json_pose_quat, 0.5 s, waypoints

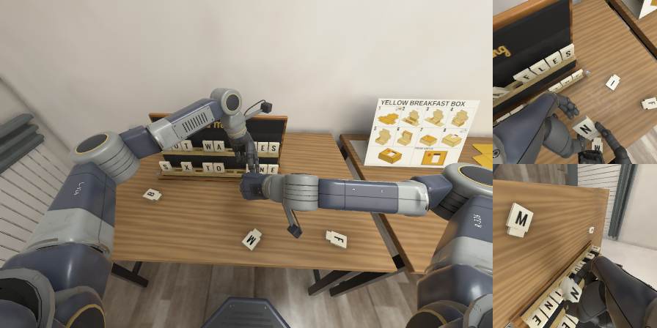R 464 -17 956, 77 -13 -62, -7 96 -28, 23, tips 14 20 124, 15 72 125, 6 45 63, -10 43 56, -22 42 51. L 504 -4 979, -67 -26 -70, -74 13 66, 42, tips 15 -19 125, 23 -76 125, 6 -76 125, -10 -40 67, -21 -39 59. Base. Camera 115 3 1419, 69 3 -72, 4 -100 0
{"right": {"position": [0.464, -0.017, 0.956], "rotation": [0.421, -0.094, 0.895, -0.115], "gripper": 0.023, "thumb": [0.014, 0.020, 0.124], "index": [0.015, 0.072, 0.125], "middle": [0.006, 0.045, 0.063], "ring": [-0.010, 0.043, 0.056], "little": [-0.022, 0.042, 0.051]}, "left": {"position": [0.504, -0.004, 0.979], "rotation": [0.357, 0.641, -0.662, -0.152], "gripper": 0.042, "thumb": [0.015, -0.019, 0.125], "index": [0.023, -0.076, 0.125], "middle": [0.006, -0.076, 0.125], "ring": [-0.010, -0.040, 0.067], "little": [-0.021, -0.039, 0.059]}, "base": [0.000, 0.000, 0.000]}

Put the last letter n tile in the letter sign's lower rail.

{"right": {"position": [0.465, -0.016, 0.956], "rotation": [0.421, -0.095, 0.895, -0.113], "gripper": 0.009, "thumb": [0.015, 0.027, 0.123], "index": [0.017, 0.065, 0.124], "ring": [-0.011, 0.043, 0.056]}, "left": {"position": [0.487, -0.009, 0.970], "rotation": [0.361, 0.639, -0.662, -0.152], "thumb": [0.015, -0.019, 0.124], "middle": [0.006, -0.077, 0.125], "ring": [-0.010, -0.041, 0.066]}}
